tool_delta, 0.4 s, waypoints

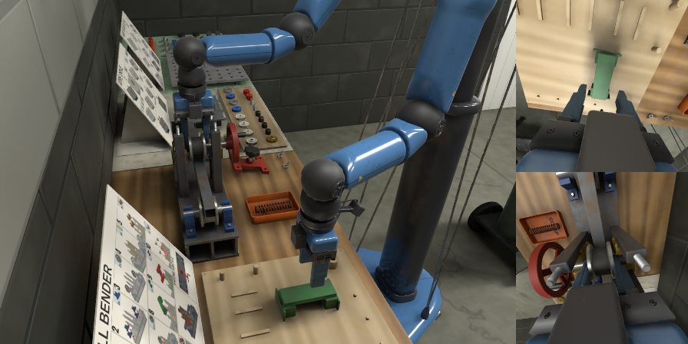R -154 532 944, 0 100 0, -97 0 -24, 41. L 118 637 594, 0 100 0, -24 0 97, 56. Base. Camera 758, 1 56 83, 100 -1 0

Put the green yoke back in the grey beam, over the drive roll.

R500499502500500500460 L499500503500500500500 B500500500
